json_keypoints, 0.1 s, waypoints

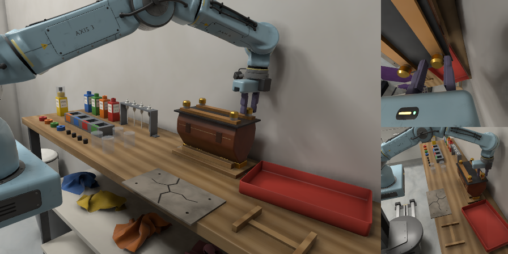R 690 -267 185, 0 1 -100, 98 -18 0, 34. Base. Camera -26 -654 350, 72 63 -28, 67 -74 5
{"arm": {"points": [689.6, -268.5, 305.3, 663.5, -262.3, 185.3, 716.4, -271.7, 185.3]}, "base": [0.0, 0.0, 0.000]}

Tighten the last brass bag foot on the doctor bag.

{"arm": {"points": [690.3, -258.6, 306.0, 667.5, -269.6, 185.8, 714.1, -245.1, 186.3]}, "base": [-0.1, -0.3, 0.000]}
